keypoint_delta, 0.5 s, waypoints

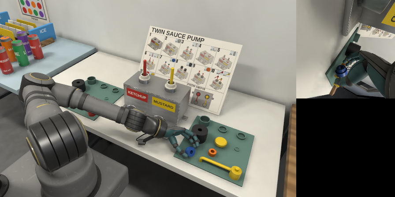R 158 596 504, 64 49 -60, 69 0 73, 49, tips 12 9 105, 21 70 106, 5 70 106. Base. Camera 616, 1 60 80, 100 -2 0

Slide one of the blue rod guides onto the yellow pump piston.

R512478489475541516482540521t500498500i500501500m500501500 B500500500
